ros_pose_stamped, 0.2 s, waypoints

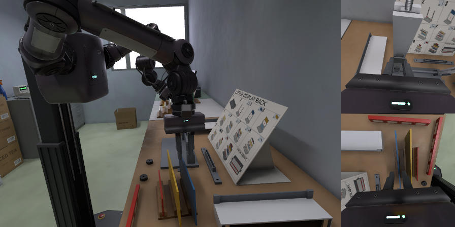R 520 -310 151, 2 -10 -100, -98 -22 0, 22. L 495 131 205, 73 9 -67, 12 -99 0, 24. Base. Camera 536 -811 416, -10 96 -26, 99 9 -5
right_pose: {position: {x: 0.5200, y: -0.3098, z: 0.1511}, orientation: {x: 0.779, y: -0.625, z: 0.038, w: 0.031}}
right_gripper: {position: 0.0216}
left_pose: {position: {x: 0.4954, y: 0.1310, z: 0.2046}, orientation: {x: -0.913, y: -0.054, z: -0.404, w: 0.023}}
left_gripper: {position: 0.0236}
base: {forward: 0.0000, left: 0.0000, turn_left: 0.000}

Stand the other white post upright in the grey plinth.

right_pose: {position: {x: 0.5194, y: -0.3104, z: 0.1516}, orientation: {x: 0.780, y: -0.624, z: 0.041, w: 0.029}}
left_pose: {position: {x: 0.4953, y: 0.1298, z: 0.2002}, orientation: {x: -0.913, y: -0.053, z: -0.404, w: 0.022}}
left_gripper: {position: 0.0003}
